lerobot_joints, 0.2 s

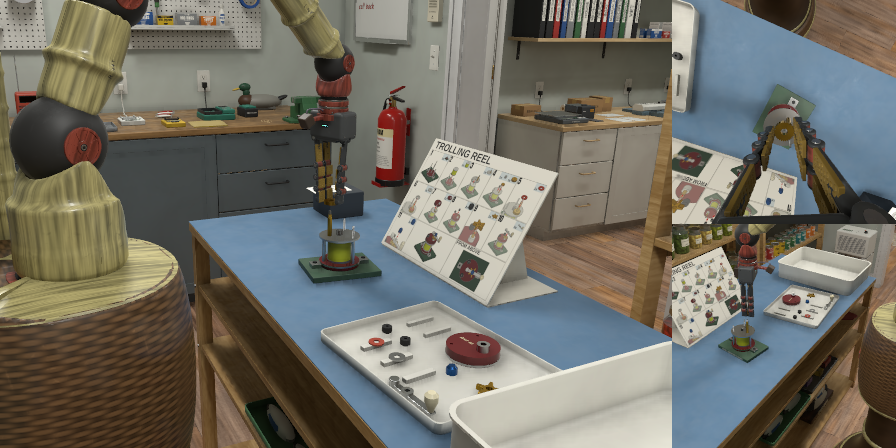R joints -17 24 18 91 0 47 1, 611 181 188, -1 0 -100, -28 96 0, 29. Torso joints 269. Camera -143 -969 553, 53 79 -30, 84 -55 2
{"j1.pos": -17.2, "j2.pos": 24.5, "j3.pos": 17.5, "j4.pos": 91.2, "j5.pos": 0.1, "j6.pos": 46.8, "j7.pos": 0.9, "grip.pos": 22, "t1.pos": 269.3}

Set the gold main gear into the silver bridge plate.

{"j1.pos": -17.8, "j2.pos": 25.3, "j3.pos": 17.8, "j4.pos": 90.7, "j5.pos": 0.7, "j6.pos": 45.7, "j7.pos": 0.3, "grip.pos": 18, "t1.pos": 269.4}
